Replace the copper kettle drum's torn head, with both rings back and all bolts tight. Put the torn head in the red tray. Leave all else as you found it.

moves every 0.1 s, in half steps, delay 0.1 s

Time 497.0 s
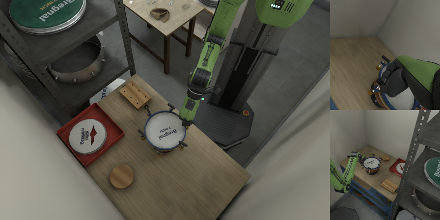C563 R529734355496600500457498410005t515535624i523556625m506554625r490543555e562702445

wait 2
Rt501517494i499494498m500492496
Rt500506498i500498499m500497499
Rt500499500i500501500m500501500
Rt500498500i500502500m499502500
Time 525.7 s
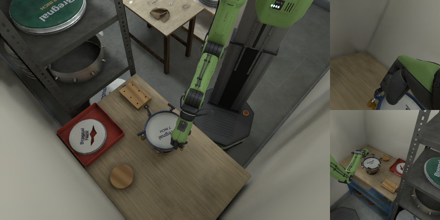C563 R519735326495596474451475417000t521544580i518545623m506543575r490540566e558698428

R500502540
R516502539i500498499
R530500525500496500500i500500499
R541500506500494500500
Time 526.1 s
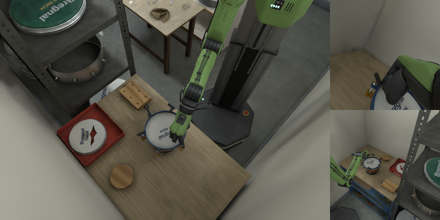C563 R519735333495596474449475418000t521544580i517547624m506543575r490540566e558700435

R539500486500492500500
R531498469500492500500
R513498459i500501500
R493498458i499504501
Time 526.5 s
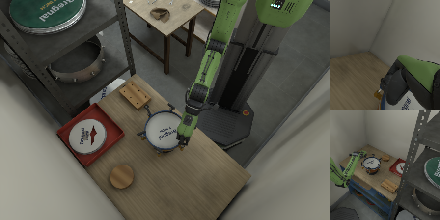C563 R527735330496596474454475415000t521544580i518544623m506543575r490540566e563700434

R476500468500502500500i499505501
R466500483500506500500i499506502
R461500504500508500500i499506502
R464500519500508500500i499504501
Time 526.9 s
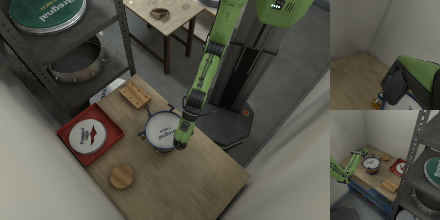C563 R522735325496596474452475416000t521544580i518545624m506543575r490540566e560698427

R478500534500506500500i499504501
R494500541i499504501
R513500540i499504501
R528500530500496500500
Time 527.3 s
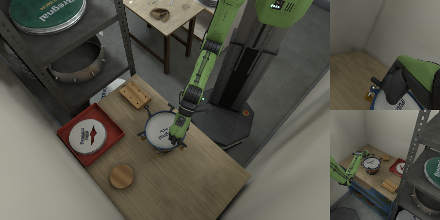C563 R518735331495596474449475418000t521544580i517550625m506543575r490540566e557699432

R538500510500494500500
R540500492500492500500
R531500474500492500500i499500500
R520500461500494500500i499502501
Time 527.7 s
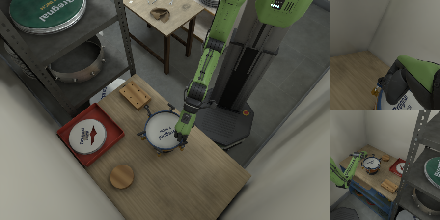C563 R525735333496596474452475416000t521544580i517548624m506543575r490540566e561701436

R501498455i499503501
R486498461
R485498476i499504501
R489498493i499505501
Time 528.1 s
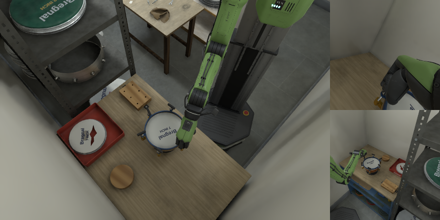C563 R525735325496596474454475415000t521544580i517547624m506543575r490540566e561699429

R496500501i499503501
Ri499506502
Ri499506502
R496500499500502500500i500501500
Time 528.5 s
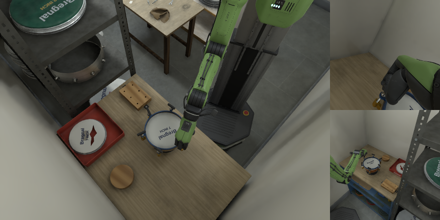C563 R524735325496596474454475415000t521544580i517550625m506543575r490540566e561698428

R481500501500504500500i500499500
R467500503500506500500i499500500
R466500517500508500500i500499500
R475500530500508500500
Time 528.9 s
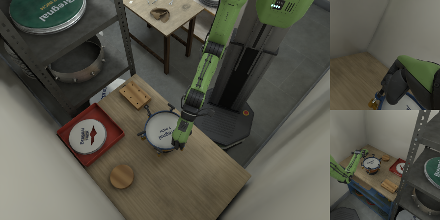C563 R520735325495596474451475416000t521544580i517550625m506543575r490540566e558698428

R493500539i500498499
R510500539
R526500529500498500500
R535500515500494500500i501495498
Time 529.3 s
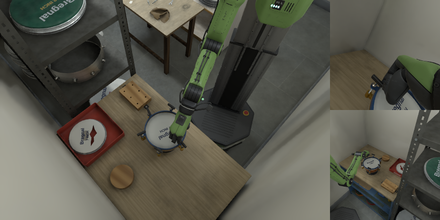C563 R519735333495596474449475418000t521544580i516553626m506543575r490540566e557700434

R538500494500492500500i501494498
R534500477500492500500i501494498
R520498463i501496499
R506498459i500501500
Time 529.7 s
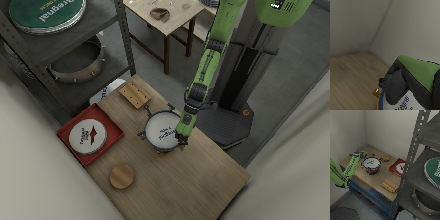C563 R525735332496596474453475415000t521544580i518544623m506543575r490540566e562700435

R499498473500498500500i500501500
hold
Ri499502501
R498500501
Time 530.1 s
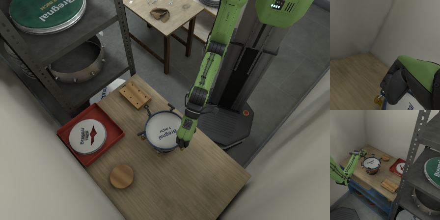C563 R526735327496596474454475415000t521544580i519541621m506543575r490540566e562699430

R497500497i500501501
R489502487500502500500
R484500478
R485500482
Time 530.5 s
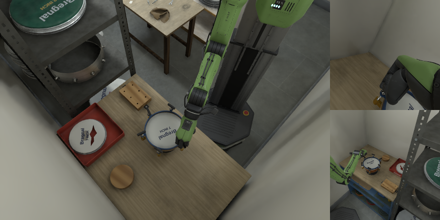C563 R524735326496596474453475415000t521544580i519538620m506543575r490540566e561699429

hold
Ri499505502
hold
R496500499i498505502
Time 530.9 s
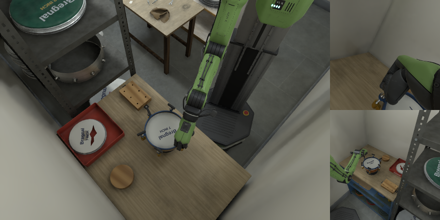C563 R523735324496596474453475415000t521544580i519539620m506543575r490540566e560698427

R486500497498502501500
R478500493500504500500
R482500496
hold
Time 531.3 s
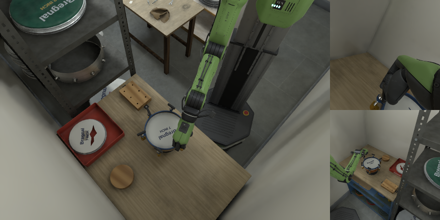C563 R521735323496596474452475416000t521544580i519539620m506543575r490540566e559698426

hold
Ri498506503
R492500503
R490500512500502500500
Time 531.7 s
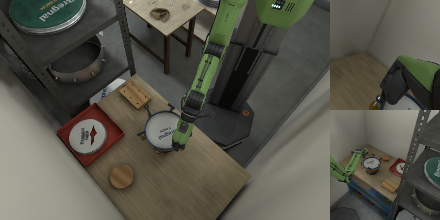C563 R521735323496596474452475416000t521544580i519539621m506543575r490540566e558698426

R487502522
R489502521500502500500
hold
hold
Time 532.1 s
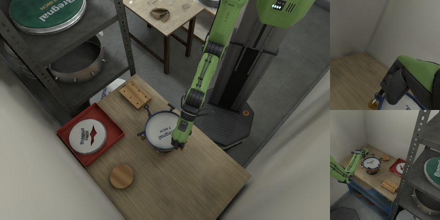C563 R521735325496596473450475417000t521544580i518545623m506543575r490540566e558698428

Ri500499499
Ri500498499
R491504510501500502500
Ri500499500
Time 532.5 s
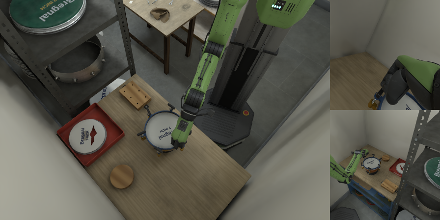C563 R520735325496596473450475417000t521544580i518545623m506543575r490540566e558698428

R491502512i500498499
R490502521i500497498
R489504528503502501500i501496498
R488504526i501494497
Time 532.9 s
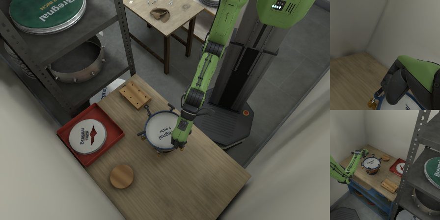C563 R520735326495596473450474417000t521544580i517547624m506543575r490540566e558698429

Ri500496499
Ri501489496
Ri502487495
Ri503486494
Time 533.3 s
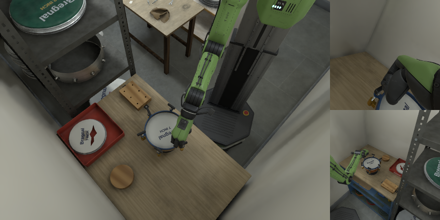C563 R520734327495596473450474417000t521544580i517550625m506543575r490540566e558699430

R488504515
R497500499502498499500i500486493
R505490479500496500500i496487494
R507468478i497487494
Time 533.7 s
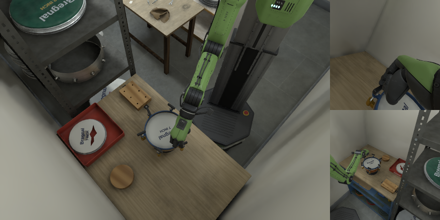C563 R519734326496596474450475417000t521544580i521545624m506543575r490540566e558698429

R500450494500500500500i501491496
R480466527502508499500i499501501
R454492555502514499500i498508503
R441508573502518499500i498508503
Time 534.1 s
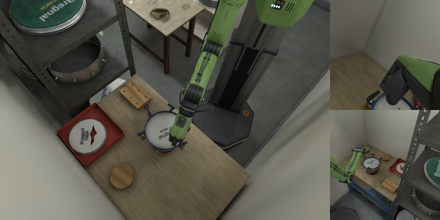C563 R517727328495596474448475418000t521544580i518540622m506543575r490540566e556698428

R436510577501520497500i499506502
R438508580502522499500i500502501
R440504581502520499500
R443500583500520500500i500501500
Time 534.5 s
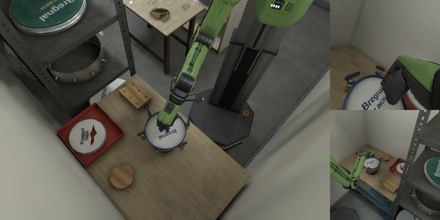C563 R504729344492597476436477427000t521544580i517547624m506543575r490540566e548698442

R444494585501520502500
R445488588501518502500
R452486584499518503500
R466502559i500502501
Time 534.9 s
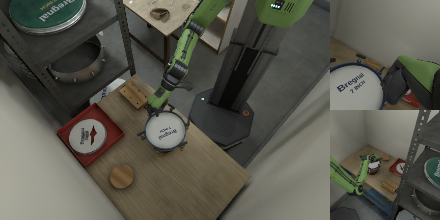C563 R492727363488597477427476437000t521544580i518546624m506543575r490540566e537695458

R480524533
R492538514500496500500
R498540501500494500500i499501500
R494526483
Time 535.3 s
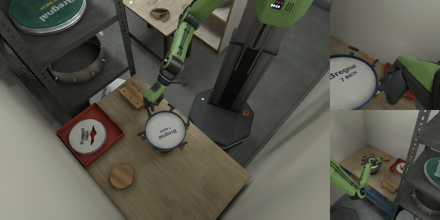C563 R489732369487596477426475438000t521544580i518548625m506543575r490540566e533691468

R487510471500500500500
R477500472500504500500
R466498483500506500500i500502501
R460498500500508500500i499505502
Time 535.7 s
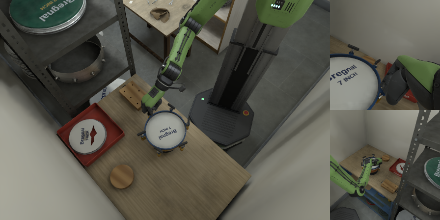C563 R485735365487596477425475439000t521544580i518544623m506543575r490540566e535693462

R464500519500508500500i499503501
R479500535500506500500i499504501
R494500543
R514500539500498500500i499503501
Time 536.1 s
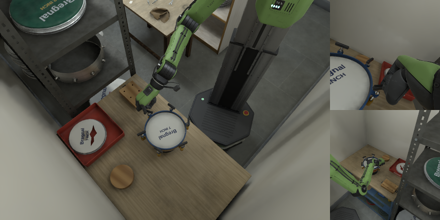C563 R480735367486596477423475442000t521544580i517547624m506543575r490540566e531691463

R530500529500494500500i499503501
R538500512500492500500i500501500
R540500492500492500500
R531500474500492500500i501494498
